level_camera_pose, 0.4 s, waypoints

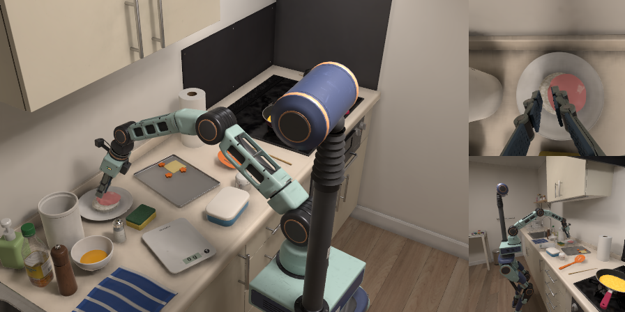R -460 1100 1462, -43 89 12, 27 0 96, 20. Base. Camera 1194, 0 55 84, 100 0 0
R385775615457589512527500596020 B500500500

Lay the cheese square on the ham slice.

R400768628457589512527501596044
